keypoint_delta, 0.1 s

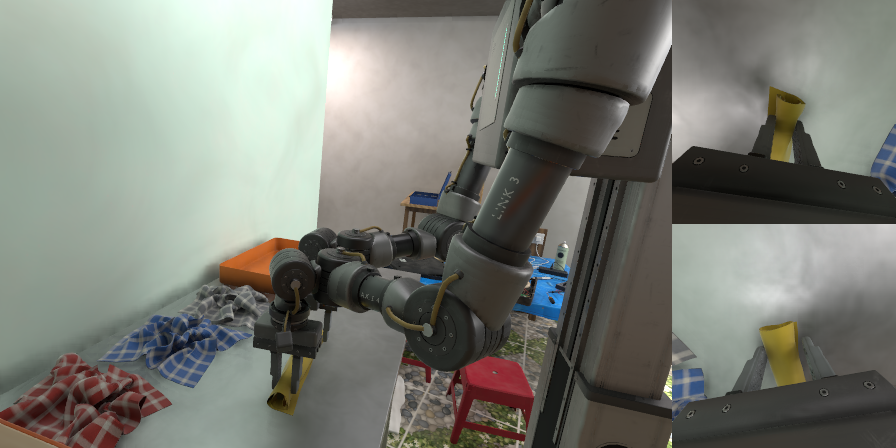R -19 425 754, 0 100 0, 98 0 -20, 50. L -57 425 572, 0 100 0, -98 0 20, 24. Base. Camera 452, 2 21 98, 100 -8 0

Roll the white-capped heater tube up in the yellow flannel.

R500500500505500499496500501 L500500500504500499496500501 B500500500
